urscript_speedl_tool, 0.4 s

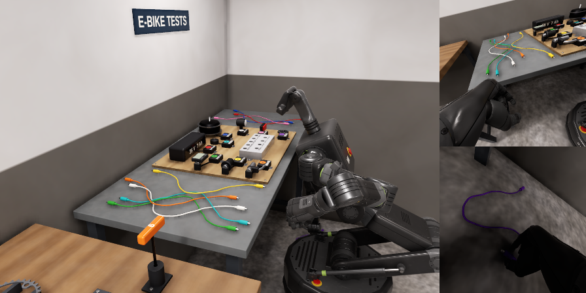R 579 1402 1785, -12 98 -17, 64 21 74, 8, tips 15 30 125, 15 63 125, 7 44 74, -9 40 66, -21 39 59. L 231 577 874, 12 91 41, 96 0 -28, 10, tips 15 -29 125, 15 -64 126, 6 -44 74, -10 -40 66, -21 -39 60. Base. Camera 1421, -1 35 94, 100 2 0

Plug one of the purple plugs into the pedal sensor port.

speedl(in_tool([-0.001, 0.000, 0.002, 0.00, 0.00, 0.00]), a=5) # right
rq_move(228) # right
set_thumb([0.000, 0.000, 0.000]) # right
set_index([0.000, 0.007, 0.001]) # right
set_middle([0.000, 0.000, 0.000]) # right
set_ring([0.000, 0.000, 0.000]) # right
set_little([0.000, 0.000, 0.000]) # right
speedl(in_tool([-0.001, 0.000, 0.000, 0.00, 0.00, 0.00]), a=5) # left
rq_move(228) # left
set_thumb([0.000, 0.000, 0.000]) # left
set_index([0.000, 0.000, 0.000]) # left
set_middle([0.000, 0.000, 0.000]) # left
set_ring([0.000, 0.000, 0.000]) # left
set_little([0.000, 0.000, 0.000]) # left
set_base([0.000, 0.000, 0.000])
